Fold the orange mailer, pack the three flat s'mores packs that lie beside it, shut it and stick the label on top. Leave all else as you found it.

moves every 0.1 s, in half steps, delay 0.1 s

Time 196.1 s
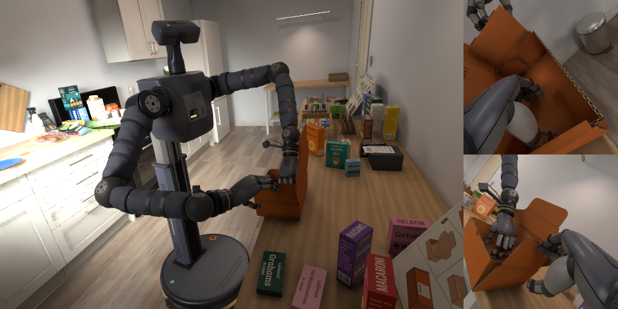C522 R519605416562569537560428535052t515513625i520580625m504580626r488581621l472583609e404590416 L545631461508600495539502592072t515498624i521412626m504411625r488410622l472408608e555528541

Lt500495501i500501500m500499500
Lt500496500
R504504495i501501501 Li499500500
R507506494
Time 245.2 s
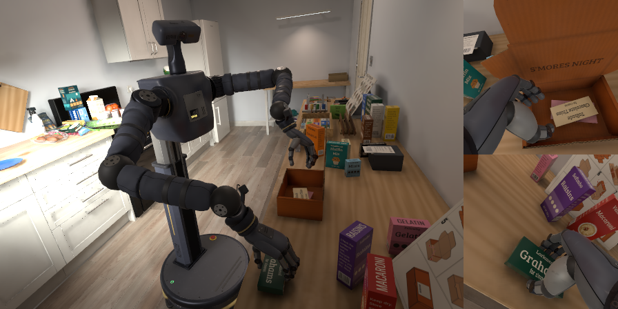C522 R519627371500600499597500475056t515512624i521583626m504582625r487582622l472580609e421566401 L560604467475586457403477511049t515485624i521422625m504420625r487421621l473420609e562535567

R540464591510512498500 L518466543469516514500t500496500e494506599
R542468596511512496500 L522462543469518510500t500497500i500503500m500505500r500504500l500504500e489500592
R542470596511512496500 L531456543468516503500t500498500m500500499r500502500l500502500
R542470596511512496500 L540454543465514495500t500494499i500504499m500501499r500503500l500503500
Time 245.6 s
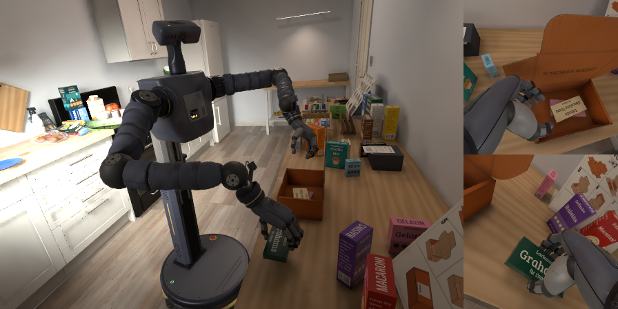C522 R525620386501600504595500468056t515512625i521583626m504582626r487582622l472579609e423566401 L563597475461573444408471526041t515481624i521426625m504425625r487425621l473423609e562537589

R544470597510512498500 L552454546466510489500t499500500i500501500m500501500
R544470597507512499500e549506507 L563458544466504487500t500497500i500502500r500504500l500504500
R545474600502508501500 L576472537472496485500i500502501m500502501
R544480601497506503500 L581492526478490486500t500496500i500504500m500504500r500503500l500503500
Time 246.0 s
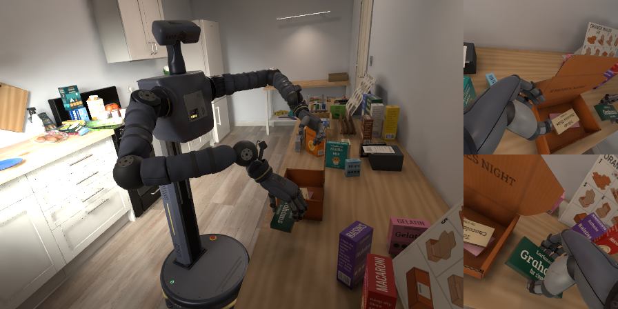C522 R535614408504599511592501460056t515512625i521583626m504582626r487582622l472579609e431569403 L572586484459560431410484540035t515478624i521429625m504426625r487428621l473426609e557538606

R544486601494504504500 L571508513487488490500m500505500
R544490601491504505500 L554514503493490492500t500499500m500501500
R546492602487504505500 L529510498498494495500t500494499i500504499m500501500
R543494599487502505500e594502545 L509504500t500499500i500501500
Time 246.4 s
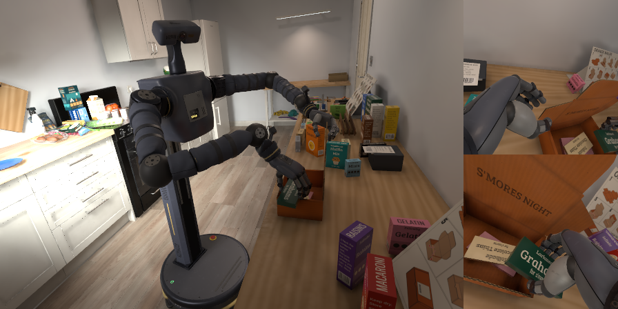C522 R545609432502600507589501455056t515512625i521583626m504582626r487582622l472579609e448572408 L589586488470553421406498535028t515475624i521432625m504430625r487432621l473430609e555543609

R530494573489502504500 Lt500495499i500503500m500502500
R517496541 Lt500502500i500498500
R507498514497500501500 Li500498500
Lt500503501
